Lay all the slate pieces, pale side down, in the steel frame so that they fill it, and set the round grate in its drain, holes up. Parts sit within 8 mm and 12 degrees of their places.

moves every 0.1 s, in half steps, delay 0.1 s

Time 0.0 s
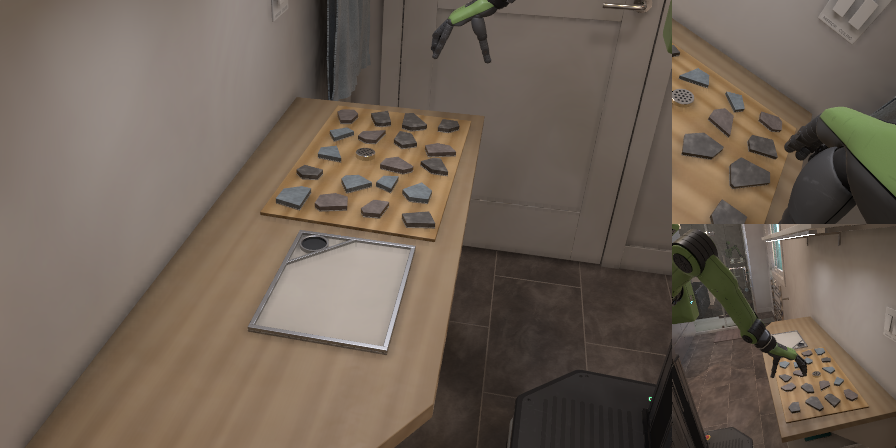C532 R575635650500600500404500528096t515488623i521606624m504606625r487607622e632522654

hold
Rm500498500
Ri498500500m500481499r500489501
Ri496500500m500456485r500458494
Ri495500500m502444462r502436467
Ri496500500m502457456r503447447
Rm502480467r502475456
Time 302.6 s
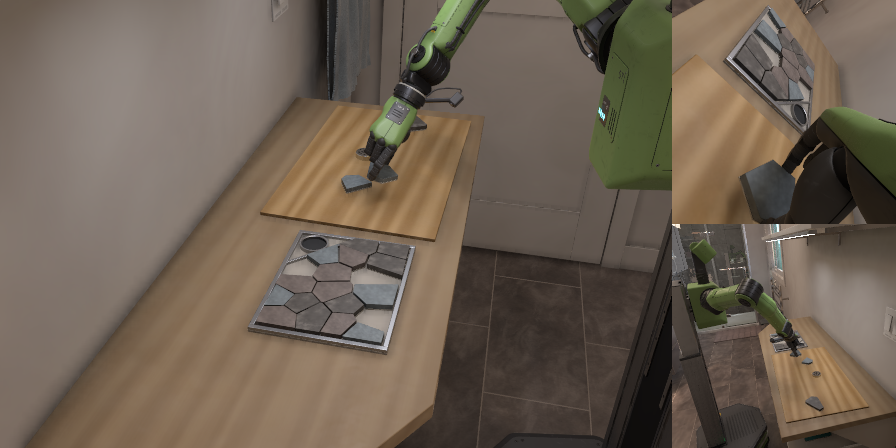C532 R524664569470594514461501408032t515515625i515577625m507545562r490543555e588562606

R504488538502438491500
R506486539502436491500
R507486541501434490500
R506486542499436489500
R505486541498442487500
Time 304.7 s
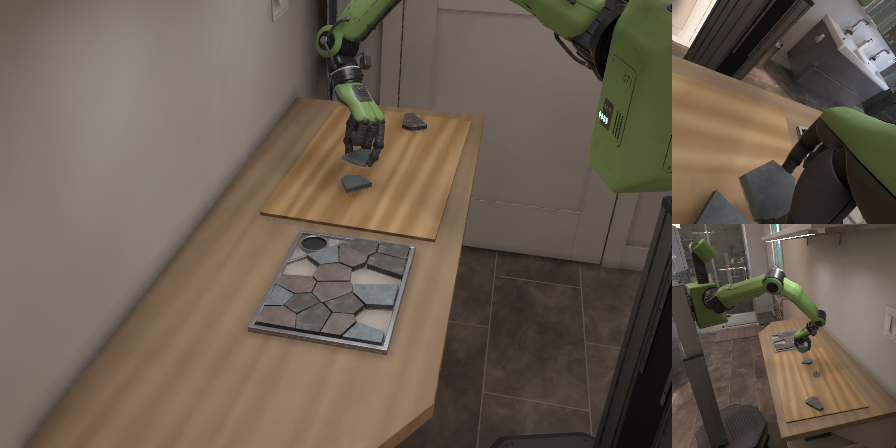C532 R511659566485598485566499425032t515515624i515577625m507545562r490543555e547560580

B500500577
B500500579
B500500580
B500500577
B500500572
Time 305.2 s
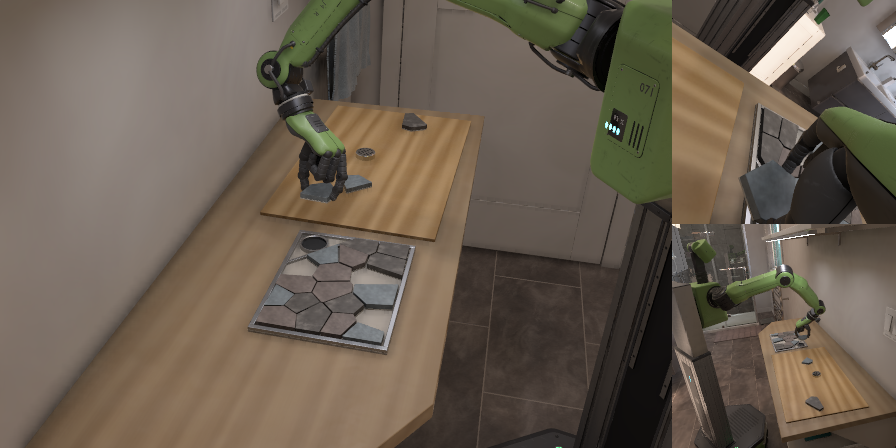C532 R493659529490598482584499446032t515515624i515577625m507545562r490543555e524560553

B500500565
B500500556
R500500500 B500500544
B500500531
B500500518
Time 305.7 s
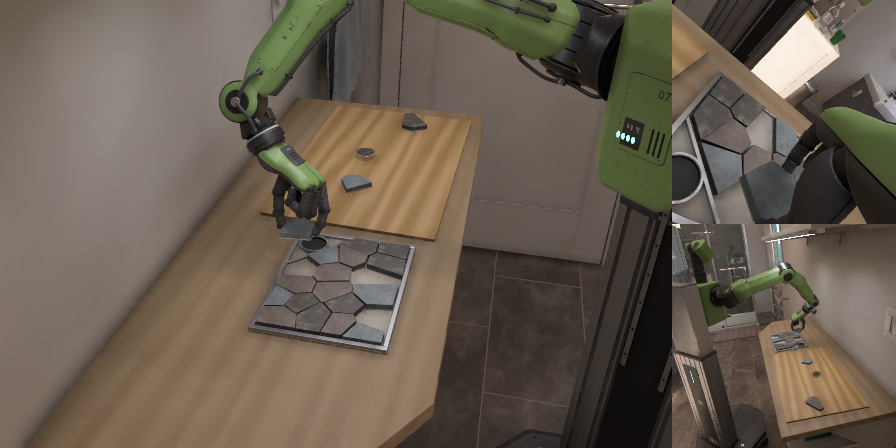C532 R488659504493598480592499462032t515515624i515577625m507545562r490543555e515560534

R500500503
hold
hold
hold
hold
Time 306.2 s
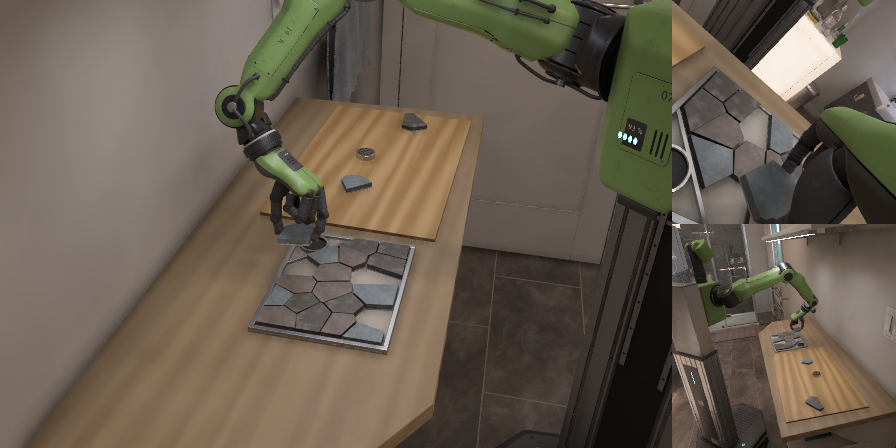C532 R487659502494598480593499464032t515515624i515577625m507545562r490543555e513560530

R500502506
R499506510500502500500
R501506508
R500502503
hold
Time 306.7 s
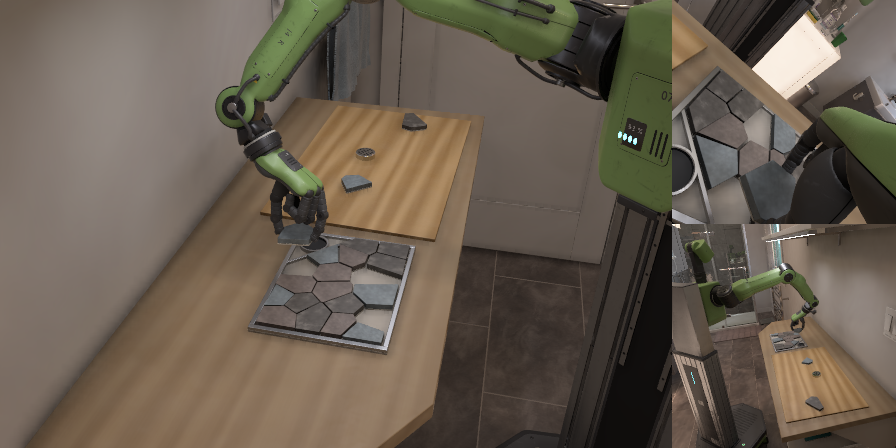C532 R487660503494598480593498463032t515515624i515577625m507545562r490543555e513561531

hold
R500504500
R500518500e500518500
R500534500e500534500
R501548498e500546500
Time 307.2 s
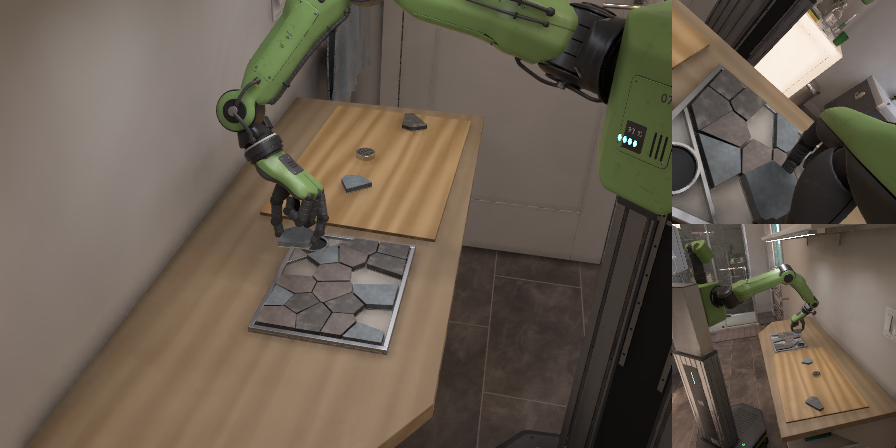C532 R487663503493598480593499463032t515515624i515577625m507545562r490543555e513562531

R498552499e498548499
R498550499e498548499
R498538499e502544501
R500520497t502518497e502526501
hold
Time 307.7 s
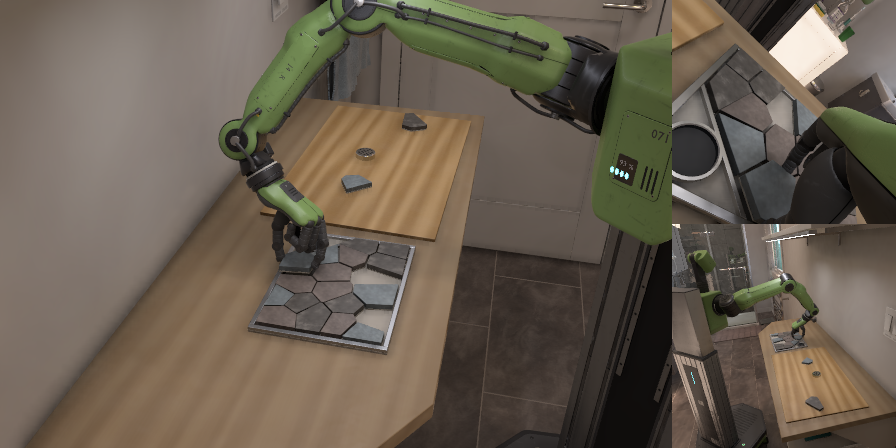C532 R487675503494598480593498463032t515515624i515577625m507545562r490543555e513575531

hold
hold
R502500501
hold
R501500498
R504500495
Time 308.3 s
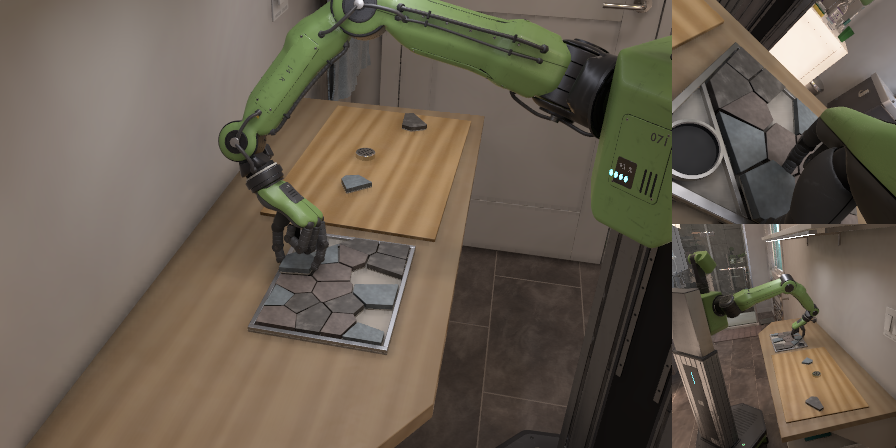C532 R487675503494598480593498463031t516515625i515577625m507545562r490543555e513576531

hold
R503500497t501516497i502483497
Rt500507499i500493499
Rt500499500i500501500
Rt500498500i500502500
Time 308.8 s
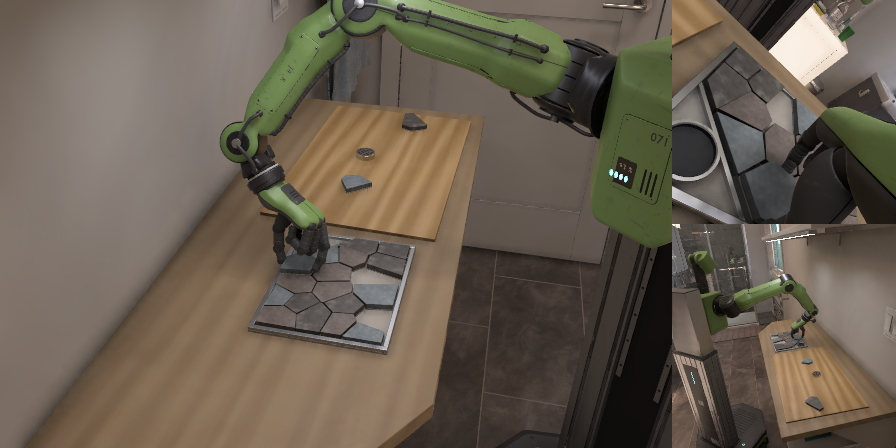C532 R488675502494598480593498463032t515514624i515578625m507545562r490543555e513575531

Rt500497500i500503500
Rt500497500i500504500
Rt500496500i500504500m500499504r500499503
Ri500503500m500498507r500497506
Rt500499500m500498508r500497507
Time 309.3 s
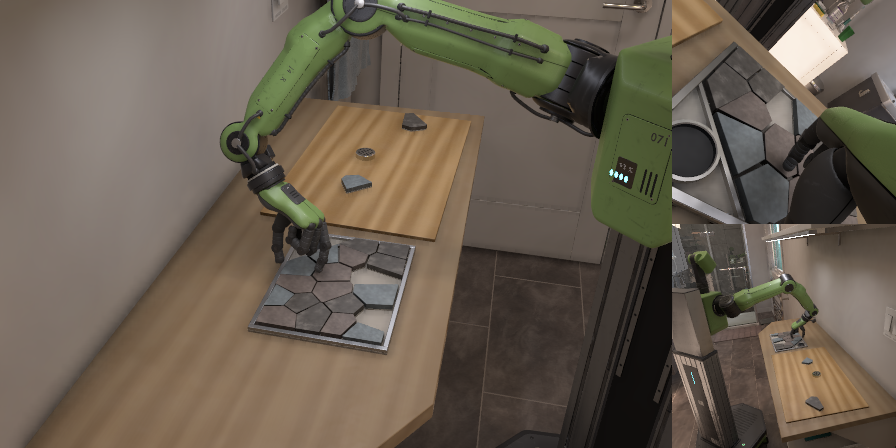C532 R488675502494598480593498463039t515510624i515583625m507544564r490542557e513575531

Ri500501500m500500506r500498506
Rm500501505r500500505
hold
hold
R502498501
R502488501e502490501
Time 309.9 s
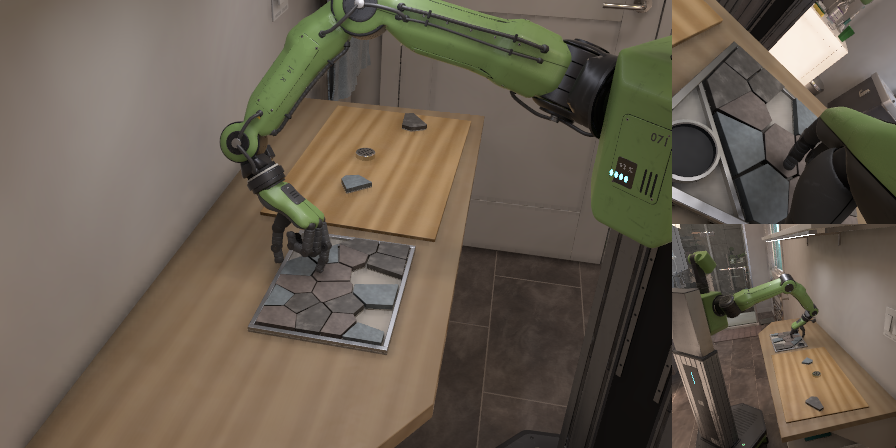C532 R488675502494598480593499463040t515509624i515584625m507544573r490540565e513575531

R500474500e500476500
R501458498500500500500m500500501e500460500
R503448500e502454501
R502440501e502450504
R502444501e502450501
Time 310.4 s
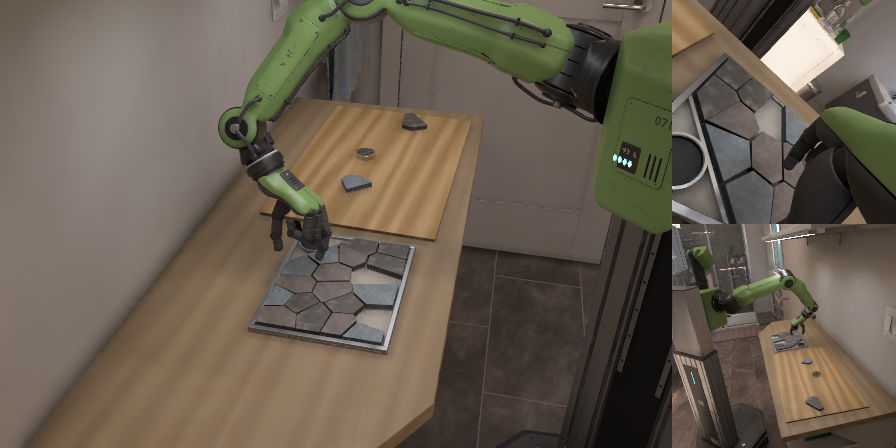C532 R488665502494598480593498463040t515509624i515584625m507544574r490540566e513565532

R502450501e500452500
R502454501e500454500
R502452501e500454500
R502452501e500454500
R502458501e498454499
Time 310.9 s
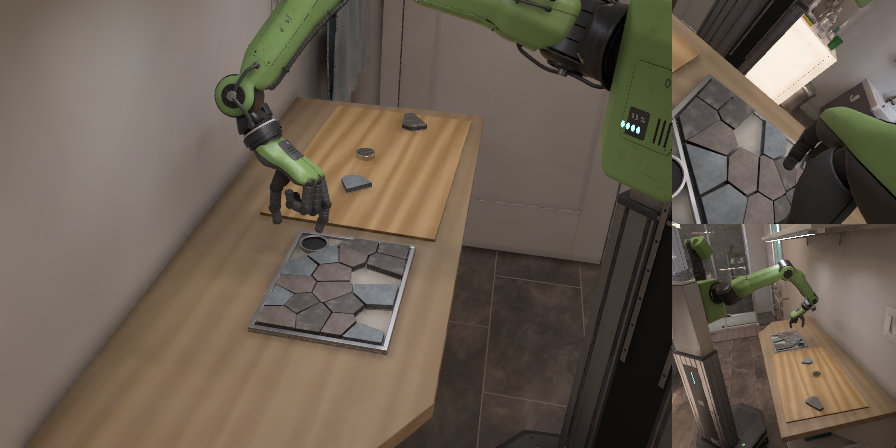C532 R488654502495598479593497463040t515509624i515584625m507544574r490540566e513555532

R503470500e498462499
R501486498
hold
hold
hold
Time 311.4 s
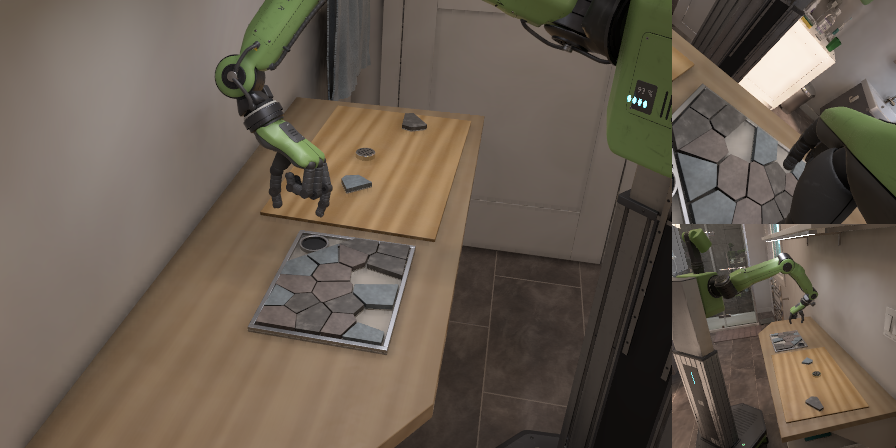C532 R488647502494598480593498463040t515509624i515584625m507544574r490540566e513548531

R500498500
B500500501
B500500509
B500500524
R500498497 B500500543
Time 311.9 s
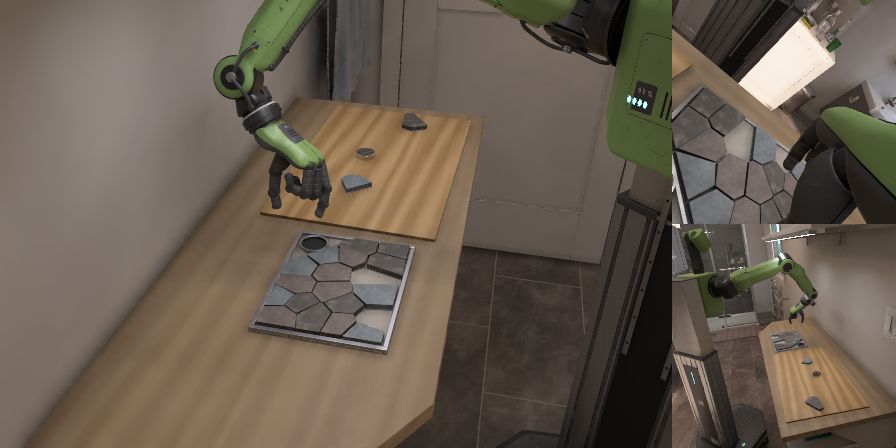C532 R488647501494598480593498464040t515509624i515584625m507544574r490540566e513548531

B500500558
R501500493 B500500566
R501500496 B500500567
B500500562
B500500551
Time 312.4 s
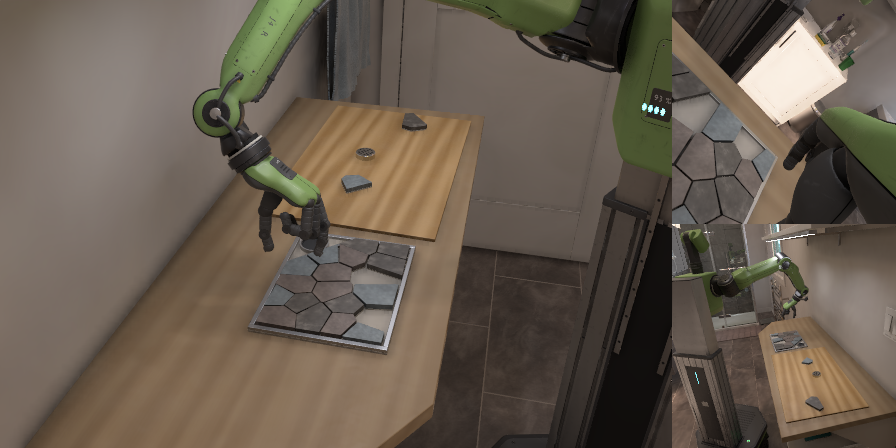C532 R488647469498598479599498485040t515509624i515584625m507544574r490540566e506548506

B500500534
R500500503 B499500516
R499500504 B494500503
B483500498
B470500499
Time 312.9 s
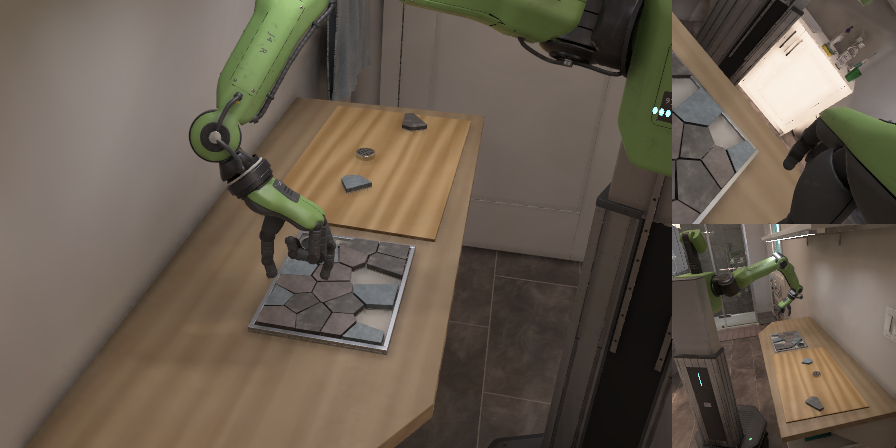C532 R490647458500598479600498493040t515509624i515584625m507544574r490540566e505548493

B457500500
B446500500
B439500500
B435500501
B433500501
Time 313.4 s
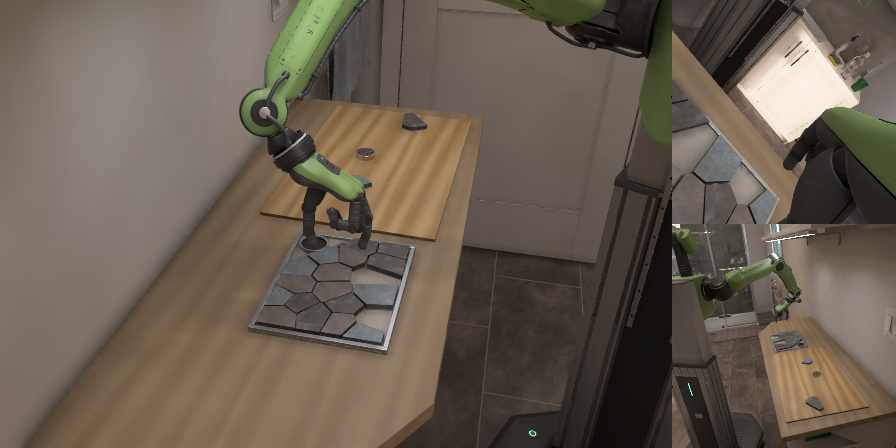C532 R508647482500598479600498493040t515509624i515584625m507544574r490540566e523548517

B435500501
B440500501
B448500501
B458500500
B470500500
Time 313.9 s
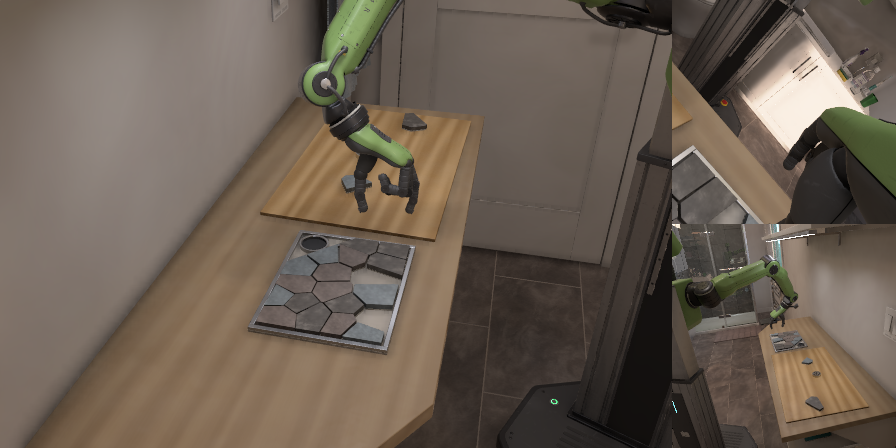C532 R526647505500598479600498493040t515509624i515584625m507544574r490540566e541548540

B483500500
B495500497
B501500487
B501500471
R500500503 B500500455
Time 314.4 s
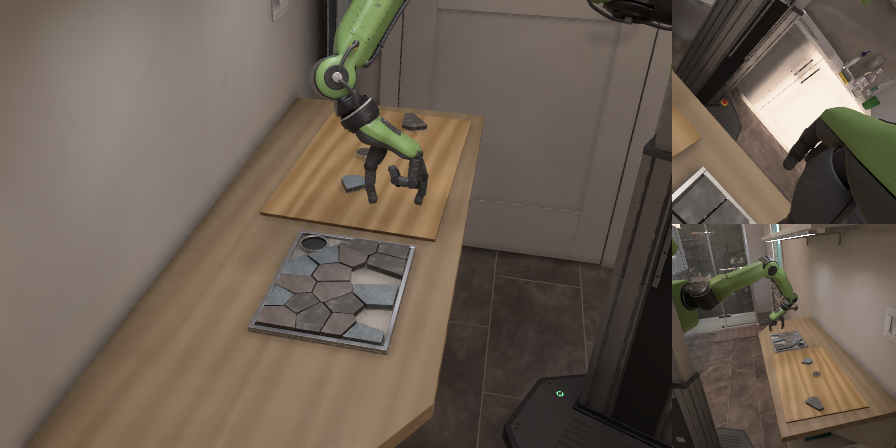C532 R527647510500598479600498491040t515509624i515584625m507544574r490540566e544548545

B500500443
R502498507 B500500434
B500500428
B500500424
R500500500500502500500 B500500425
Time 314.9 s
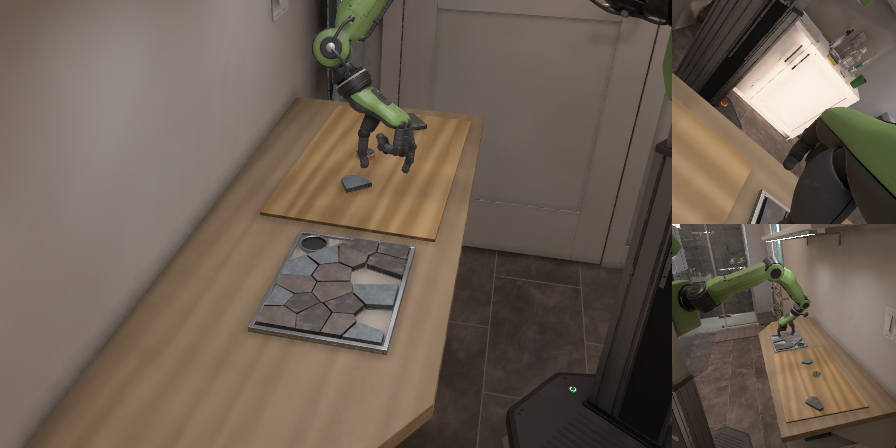C532 R525647543495598479595498469040t515509624i515584625m507544574r490540566e548548571

B500500428
R502500501500500500500 B500500434
B500500443
B500500455
R500498497 B500500470
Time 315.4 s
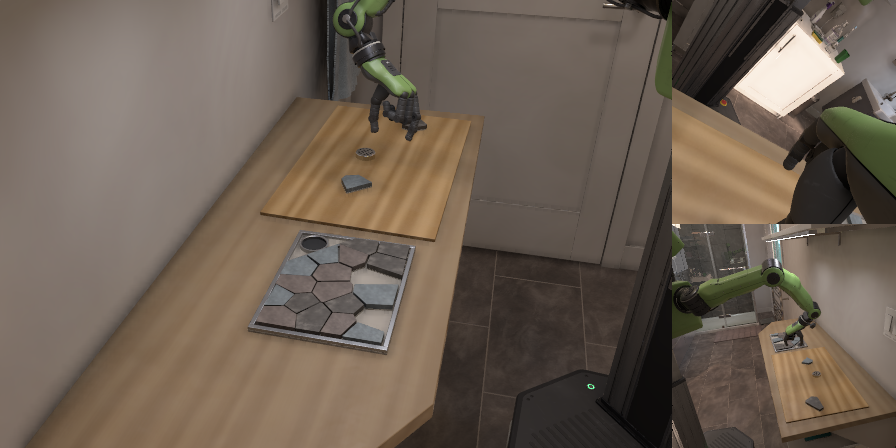C532 R531647578491598481585498447040t515509624i515584625m507544574r490540566e560548600

R498498496 B500500485
R500498494
hold
R500500497
hold
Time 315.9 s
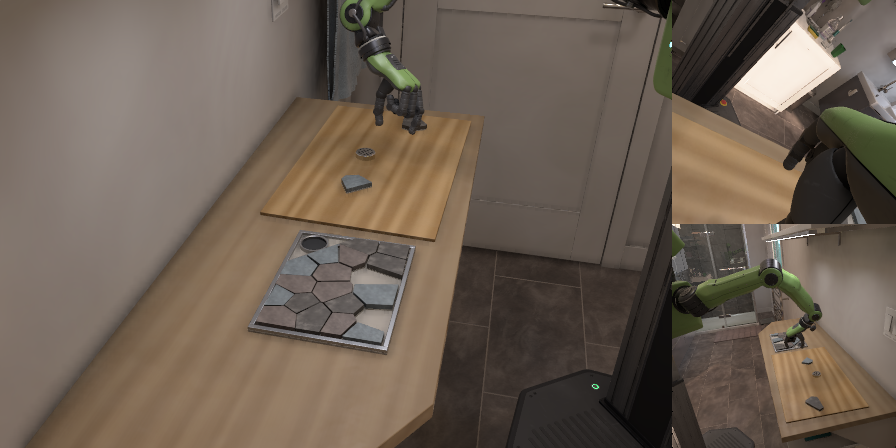C532 R533647583490598482583498444040t515509624i515584625m507544574r490540566e564548606

hold
R501510527497508500500t500494500i500506500
R505520556494518500500t500486500i500514500
R509530589492528501500t500484500i500513501
R513534611490532502500i500511500
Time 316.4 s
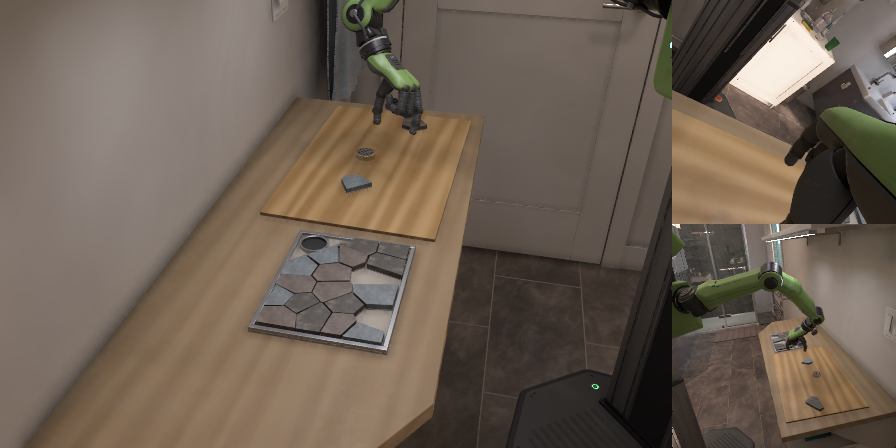C532 R533650590488597480578496437053t515500625i515594626m507544574r490540566e566551611

R518534621492534503500
R522530619493536505500
R525528616495536506500
R529528614496534507500
R533526615498534509500
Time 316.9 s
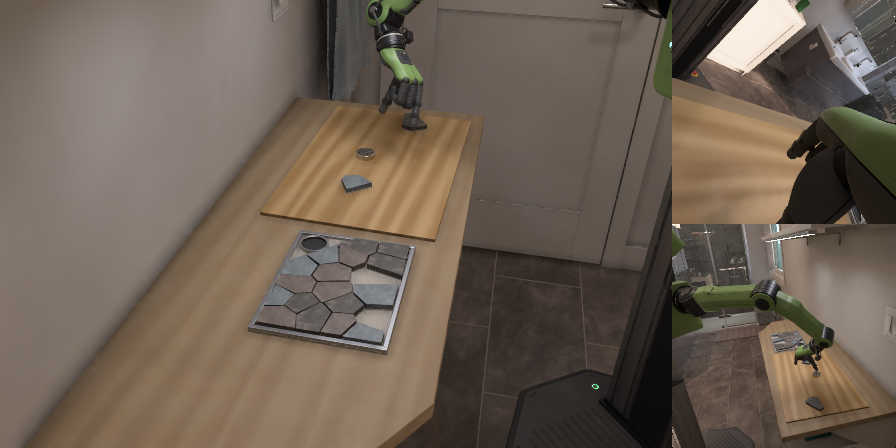C532 R538658620478595478555493417065t515492624i515600625m507544574r490540566e580563631

R538524616499534510500
R539522615502534510500
R540520610504534511500
R537516595503530508500
R531512571502524507500
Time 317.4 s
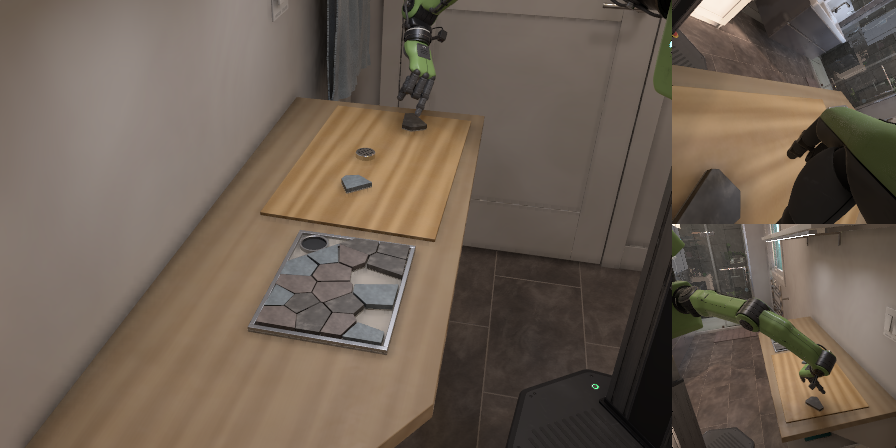C532 R548663650463592487528497404065t515492624i515600625m507544574r490540566e597574644

R517506538502514504500
R505502512
R500500500
hold
R500502500
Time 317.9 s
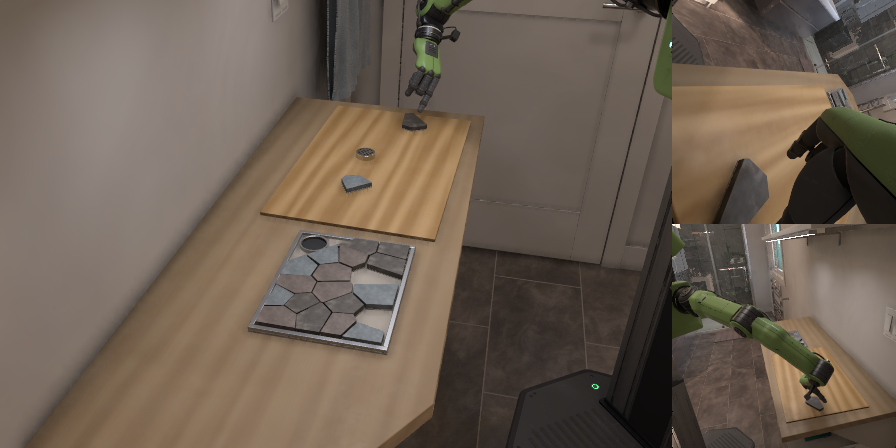C532 R551664658460591491519498402065t515492624i515600625m507544574r490540566e603578646

R500510500e500510500
R500526500e500526500
R498542499e500542500
R497548500e500546500
R499546502e500548500
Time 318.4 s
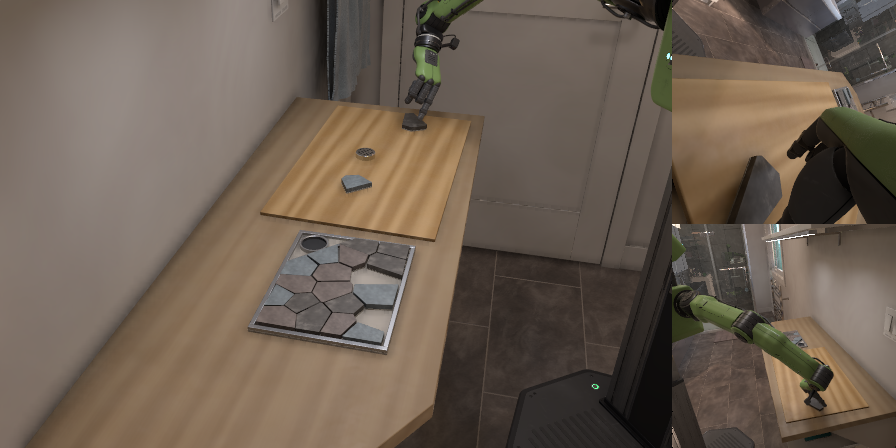C532 R551671658460591491519499402065t515492624i515600625m507544574r490540566e603582646

R500534500e500538500
R500518500e500518500
hold
hold
hold
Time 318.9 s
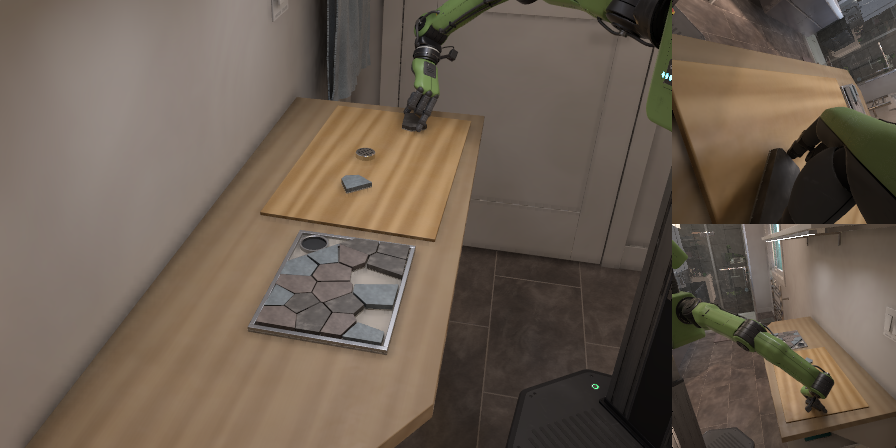C532 R551677658460591491519499402065t515492624i515600625m507544574r490540566e603590646

R501500498
Rt500503500i500498500
Rt500504500i500497500
Rt500504500
Rt500504500i500504499
Rt499504500i500507498
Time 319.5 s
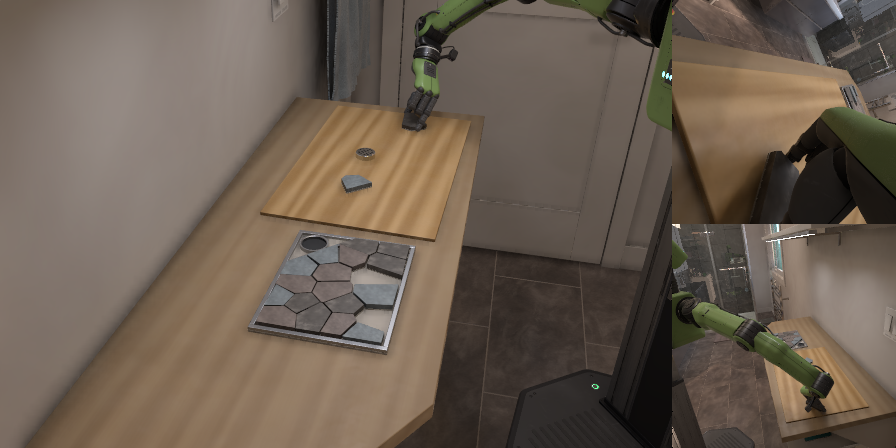C532 R551677658460591491519499402057t515497625i515594627m507544574r490540566e603590646

Rt499504500
Rt500504500
Rt500504500
Rt500504500
Rt500502500i500501500
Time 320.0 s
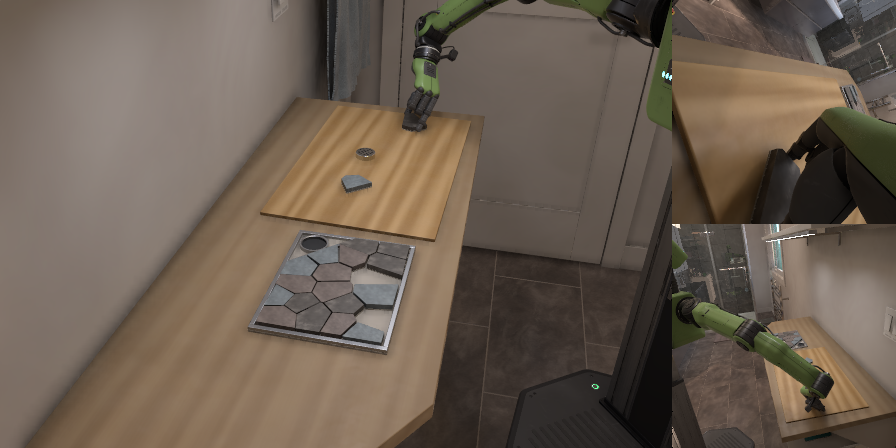C532 R551677658460591491519499402055t515501625i515598626m507544574r490540566e603590646

Rt500508500i500494501m500500498r500500499
Rt501514500i501487502m500500497r500500497
Rt501517500i501484502
Rt501519500i500485502m500500497r500500497
Ri500484501m500500497r500500497
Rm500500497
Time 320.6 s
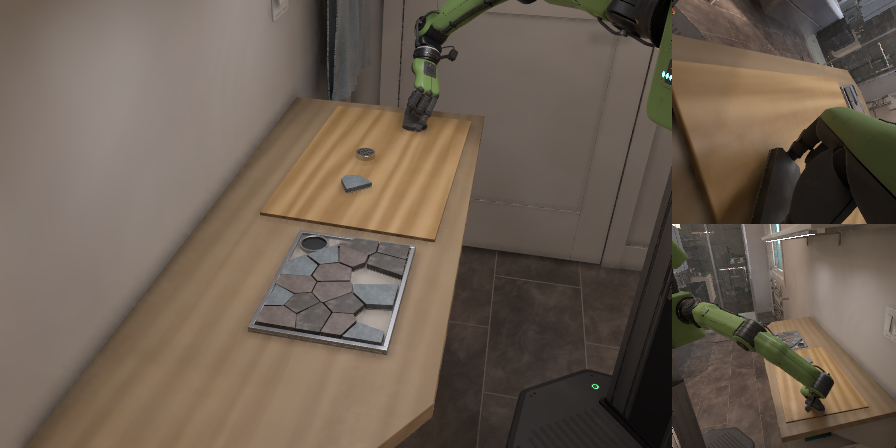C532 R551677658460591491519499402051t515504625i515596626m507544571r490540562e603590646

Rm500500497r500500497
hold
R501494498i500484502m500500497r500501497e500494500
R501482498e500482500
R501468498m500500497r500501498e500468500
R501454498e500460500
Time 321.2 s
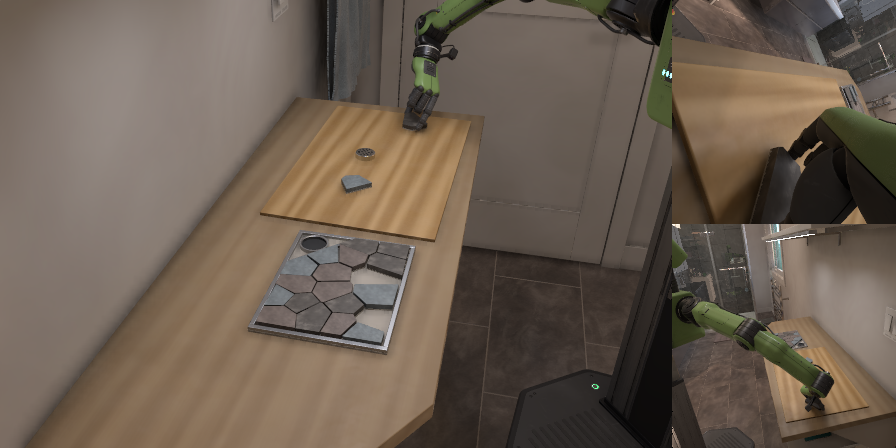C532 R551675658461591491519499402050t515505625i515597626m507544566r490541558e603588646

R501444498m500501498r500501499e498454499
R501438498e497450500
R501446498e498452499
R501450498e500454500
R503450497e500454500
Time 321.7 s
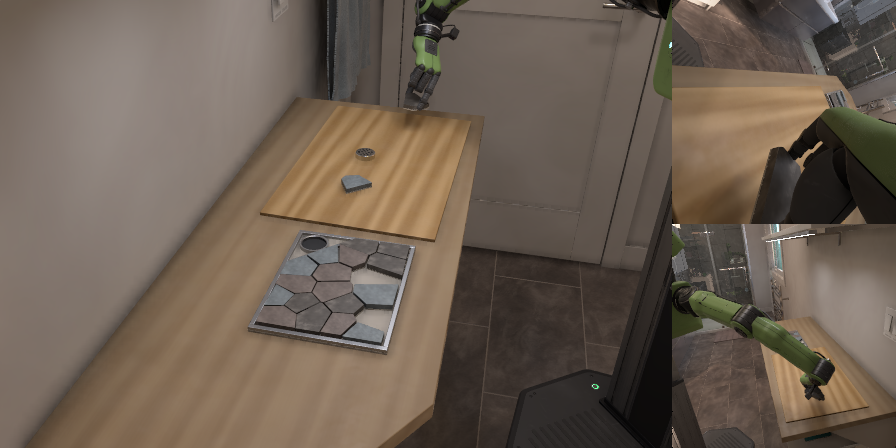C532 R550662658461591490520498402051t515505625i515597626m507545564r490542556e603576646

R501450498e500454500
R501450498e500454500
R503450497e500454500
R503450497e500454500
R503452497e500454500
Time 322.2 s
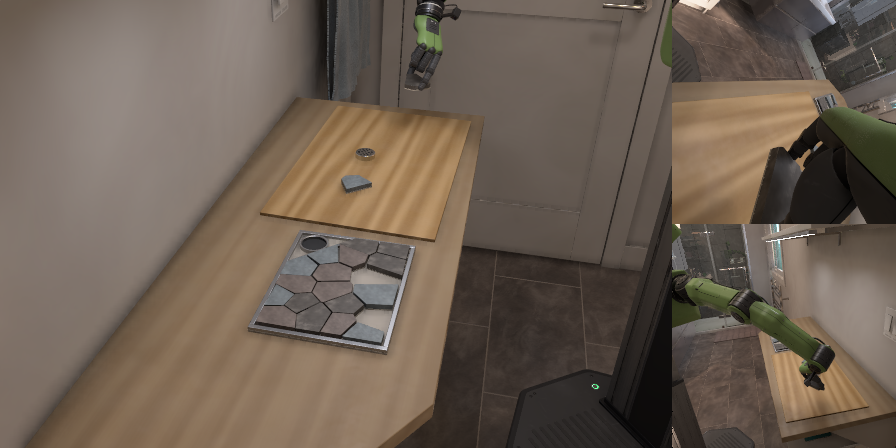C532 R550650658461591490520498402051t515505625i515597626m507545564r490542556e603564646

R501456498e500454500
R501464498e502456501
R501476498e502470501
hold
hold
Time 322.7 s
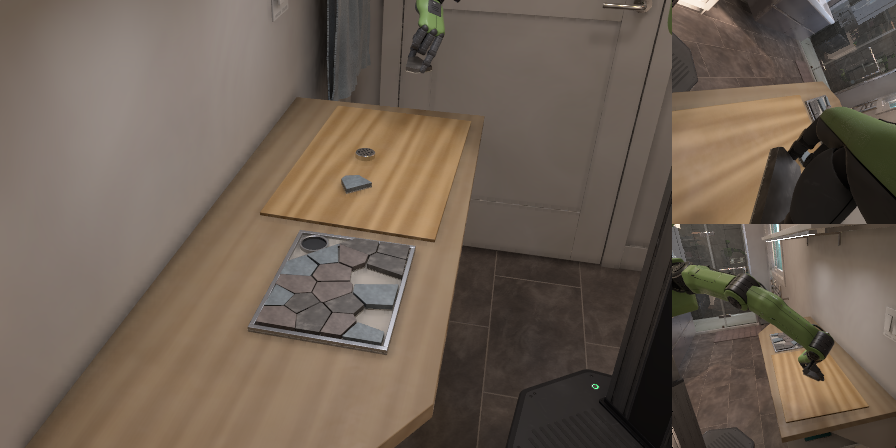C532 R551640658460591491519499402051t515505625i515597626m507545564r490542556e603553646

hold
hold
hold
B500500501
B500500507
B500500517
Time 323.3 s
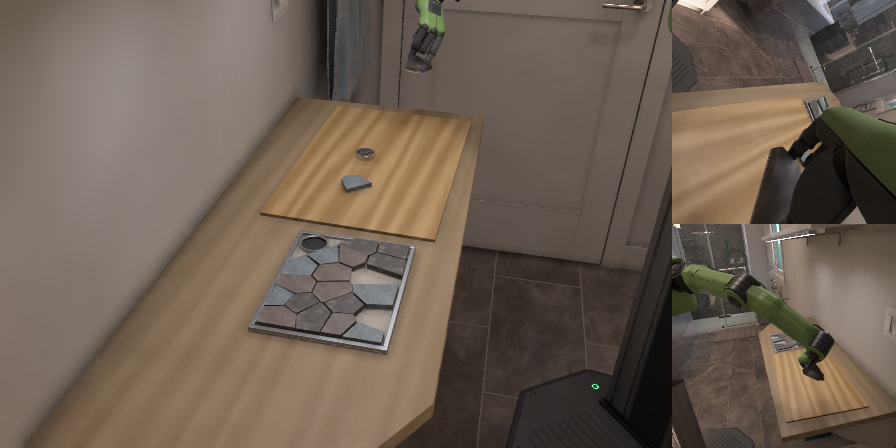C532 R551640658460591491519499402051t515505625i515597626m507545564r490542556e603553646

B500500529
R498498496 B500500540
R497498495 B500500550
B500500559
B500500566
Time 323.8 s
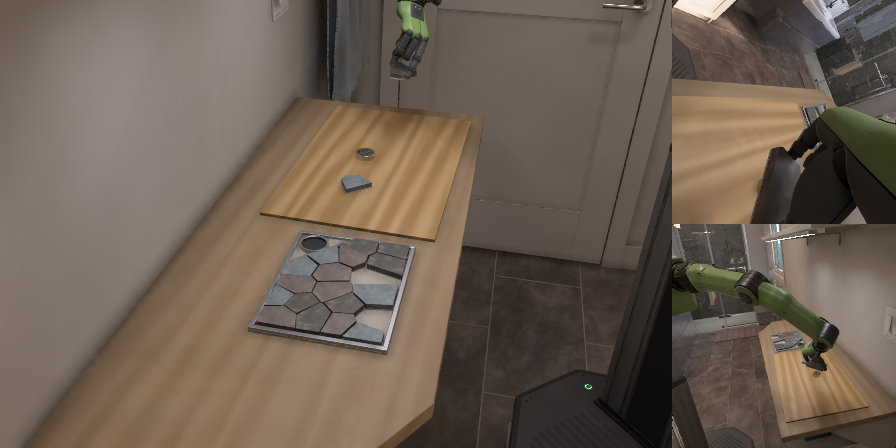C532 R538640644462591486530498405051t515505625i515597626m507545564r490542556e591553638

B500500572
R500498497 B500500578
B500500581
B500500583
B500500583
